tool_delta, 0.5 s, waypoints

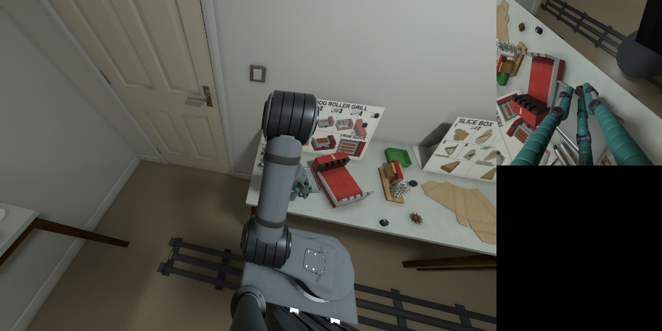R 252 681 303, 55 84 -7, -35 15 -93, 25. Base. Camera 1676, 0 84 54, 100 0 0

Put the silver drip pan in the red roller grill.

R586424516523482441486 B500500500
